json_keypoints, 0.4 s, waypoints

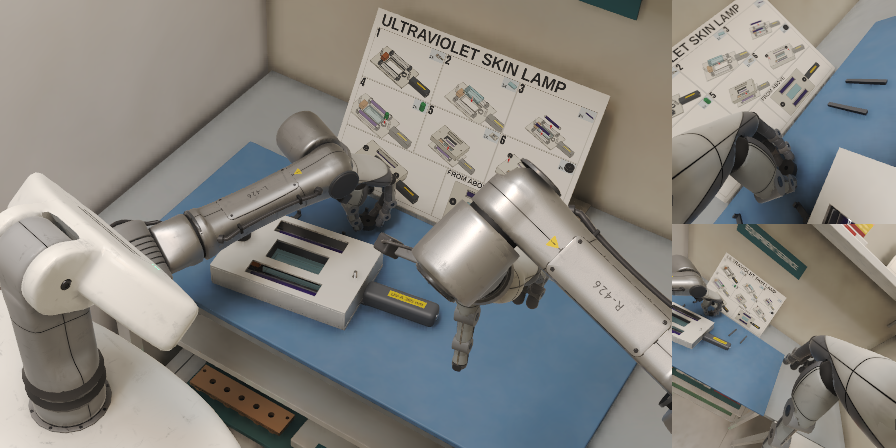R 488 -170 367, 0 0 -100, 100 0 0, 104, tips 9 -10 133, 25 112 135, 7 113 135, -11 113 131. L 827 215 41, 1 0 -100, -95 32 -1, 19, tips 15 -31 134, 27 -66 136, 6 -67 135, -11 -45 61. Base. Camera -280 -513 1315, 58 42 -70, 60 -80 2
{"right": {"points": [488.3, -169.7, 487.4, 426.2, -169.8, 367.5, 549.8, -169.7, 367.2], "thumb": [8.8, -10.0, 133.1], "index": [24.9, 112.3, 134.9], "middle": [6.5, 112.7, 135.3], "ring": [-11.4, 113.1, 131.3]}, "left": {"points": [825.9, 214.9, 160.9, 808.8, 221.5, 40.7, 845.8, 208.9, 41.1], "thumb": [15.4, -31.1, 134.1], "index": [26.8, -65.7, 135.7], "middle": [6.5, -67.2, 135.2], "ring": [-10.8, -45.1, 61.2]}, "base": [0.0, 0.0, 0.000]}

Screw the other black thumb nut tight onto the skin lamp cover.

{"right": {"points": [487.6, -169.3, 487.7, 425.6, -169.4, 367.7, 549.3, -169.3, 367.6]}, "left": {"points": [767.9, 191.1, 220.3, 769.5, 192.2, 99.7, 794.0, 192.3, 102.6], "thumb": [17.0, -48.7, 129.0], "index": [24.3, -55.7, 132.3], "middle": [6.4, -60.2, 131.9], "ring": [-10.8, -46.1, 60.3]}}
